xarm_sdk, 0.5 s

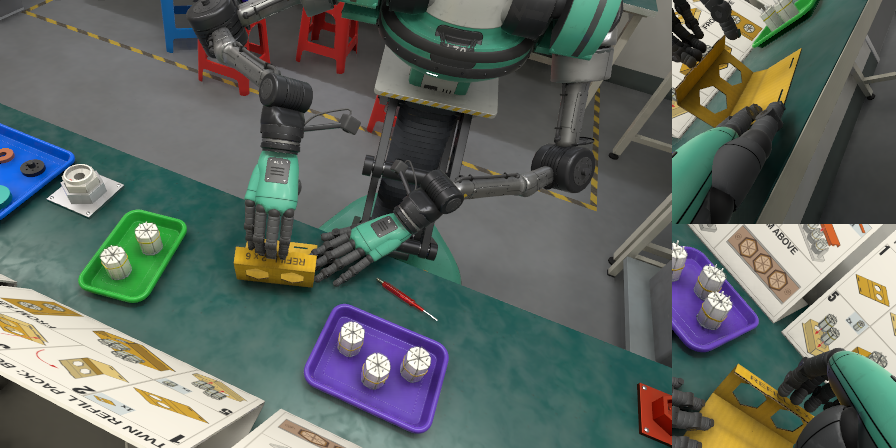R 542 -224 892, 10 2 -99, 98 14 10, 60, tips 15 9 124, 21 84 125, 4 85 125, -12 85 122, -28 87 109. L 471 -102 760, 15 -17 -97, -58 79 -22, 33, tips 55 -104 74, 27 -146 93, 4 -157 97, -18 -146 96, -40 -121 88. Base. Camera 994 -105 1470, -65 -5 -75, -20 97 11
right.set_servo_cartesian([541.7, -224.0, 892.4, 174.1, 0.0, 98.1])
right.set_gripper_position(534)
right.move_thumb(15.0, 9.2, 124.3)
right.move_index(20.7, 84.3, 125.4)
right.move_middle(4.4, 84.8, 124.9)
right.move_ring(-12.3, 84.7, 121.9)
right.move_little(-27.7, 86.8, 109.5)
left.set_servo_cartesian([471.0, -101.7, 760.3, -167.1, 0.9, -143.6])
left.set_gripper_position(292)
left.move_thumb(55.3, -103.8, 74.1)
left.move_index(26.8, -146.2, 93.3)
left.move_middle(3.9, -157.2, 97.1)
left.move_ring(-17.9, -146.0, 95.9)
left.move_little(-39.5, -121.0, 87.7)
base.move(0.0, 0.0, 0.0)

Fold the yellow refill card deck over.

right.set_servo_cartesian([538.8, -219.0, 866.9, 173.5, -0.2, 98.1])
right.set_gripper_position(529)
right.move_thumb(14.3, 9.4, 124.3)
right.move_index(20.7, 84.1, 125.4)
right.move_ring(-12.2, 84.5, 121.9)
left.set_servo_cartesian([469.3, -100.9, 748.1, -171.5, 0.7, -144.1])
left.set_gripper_position(149)
left.move_thumb(55.3, -103.7, 74.2)
left.move_index(26.9, -139.8, 100.9)
left.move_middle(7.1, -139.5, 115.1)
left.move_ring(-17.8, -143.5, 98.1)
left.move_little(-40.1, -122.9, 85.1)
base.move(-0.1, 0.0, 0.0)
